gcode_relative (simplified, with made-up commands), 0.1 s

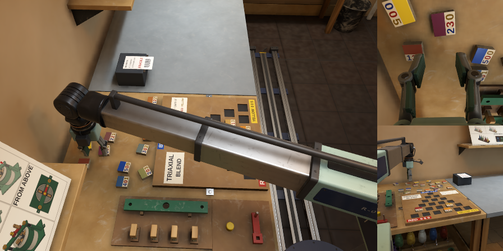R 904 -266 68, 0 4 -100, -100 -5 0, 46. Base. Camera 595 210 842, 2 -60 -80, -100 -4 0

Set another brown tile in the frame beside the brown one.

G91 G1 X11.1 Y3.4 Z-1.5
